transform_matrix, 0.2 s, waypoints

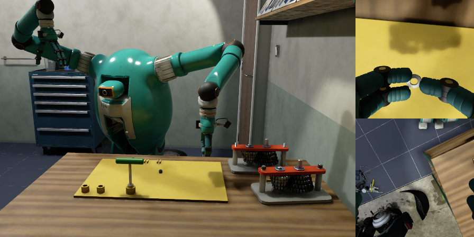R 314 -198 402, 0 0 -100, 0 100 0, 126, tips 0 -75 146, 12 74 147, -12 74 147. L 312 548 94, 1 0 -100, 91 42 1, 8, tips 0 14 130, 12 -11 131, -12 -12 131. Base. Camera 1348 933 507, -87 -42 -24, -44 90 1
right matrix: -1.000 0.001 0.001 0.314 0.001 1.000 0.002 -0.198 -0.001 0.002 -1.000 0.402; gripper: 0.126; thumb: 0.000 -0.075 0.146; index: 0.012 0.074 0.147; middle: -0.012 0.074 0.147
left matrix: -0.415 0.910 0.005 0.312 0.910 0.415 0.005 0.548 0.002 0.007 -1.000 0.094; gripper: 0.008; thumb: 0.000 0.014 0.130; index: 0.012 -0.011 0.131; middle: -0.012 -0.012 0.131
base: 0.000 0.000 0.000

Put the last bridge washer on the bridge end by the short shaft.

right matrix: -1.000 0.001 0.004 0.315 0.001 1.000 0.001 -0.198 -0.004 0.001 -1.000 0.402
left matrix: -0.406 0.914 0.001 0.220 0.914 0.406 0.005 0.582 0.004 0.003 -1.000 0.117; gripper: 0.000; thumb: 0.000 0.011 0.128; index: 0.012 -0.009 0.130; middle: -0.012 -0.009 0.130
